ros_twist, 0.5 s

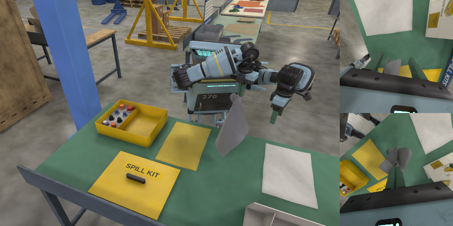R 416 21 431, -1 0 -100, 70 71 0, 2. L 552 149 384, -1 1 -100, 71 -71 -1, 70. Base. Camera 1323 -366 996, -81 4 -59, 5 100 -1

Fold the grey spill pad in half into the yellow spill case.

right_twist: {linear: {x: 0.000, y: 0.000, z: 0.000}, angular: {x: 0.00, y: 0.00, z: 0.00}}
right_gripper: {position: 0.001}
left_twist: {linear: {x: 0.000, y: 0.000, z: 0.000}, angular: {x: 0.00, y: 0.00, z: 0.00}}
left_gripper: {position: 0.070}
cmd_vel: {linear: {x: 0.000, y: 0.000}, angular: {z: 0.000}}
